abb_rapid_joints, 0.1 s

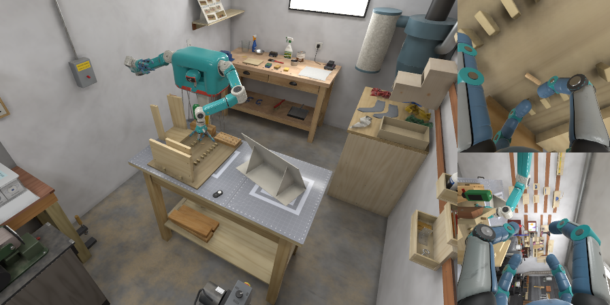R joints 25 61 -1 121 143 -56 -3, 351 -192 1409, 0 100 0, 71 0 71, 56, tips 0 -34 123, 35 0 123, 0 35 123, -35 0 123. L joints 62 60 -79 96 80 -71 -120, 458 307 1017, 0 0 -100, 98 19 0, 16, tips 0 16 110, 91 0 113, 0 -14 109, -91 0 113. Torso joints 651. Base. Camera 1657 1228 2123, -67 -39 -63, -50 86 0
T_ROB_R: MoveAbsJ [25.2,61.5,-0.5,121.2,143.3,-56.2,-3.0], vmax, fine, tool0;
T_ROB_R: g_MoveTo 55.6;
T_ROB_R: Set_thumb [0.0,-34.4,123.4];
T_ROB_R: Set_index [34.9,0.0,123.3];
T_ROB_R: Set_middle [0.0,34.7,122.8];
T_ROB_R: Set_ring [-34.5,0.0,123.2];
T_ROB_L: MoveAbsJ [62.3,60.0,-78.6,95.7,80.5,-70.9,-119.6], vmax, fine, tool0;
T_ROB_L: g_MoveTo 15.9;
T_ROB_L: Set_thumb [0.0,15.5,109.7];
T_ROB_L: Set_index [91.2,0.0,112.9];
T_ROB_L: Set_middle [0.0,-13.8,108.6];
T_ROB_L: Set_ring [-91.3,0.0,112.5];
Set_torso [650.9];
Set_base [0.0,0.0,0.0];

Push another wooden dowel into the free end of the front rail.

T_ROB_R: Set_thumb [0.0,-33.7,123.4];
T_ROB_R: Set_index [34.6,0.0,123.2];
T_ROB_R: Set_middle [0.0,34.1,122.8];
T_ROB_R: Set_ring [-34.2,0.0,123.2];
T_ROB_L: MoveAbsJ [61.1,59.0,-79.0,94.5,79.5,-69.8,-119.8], vmax, fine, tool0;
T_ROB_L: g_MoveTo 14.7;
T_ROB_L: Set_thumb [0.0,15.3,109.6];
T_ROB_L: Set_index [95.1,0.0,109.1];
T_ROB_L: Set_middle [0.0,-13.4,109.2];
T_ROB_L: Set_ring [-94.3,0.0,109.8];
Set_base [-0.1,0.0,0.0];
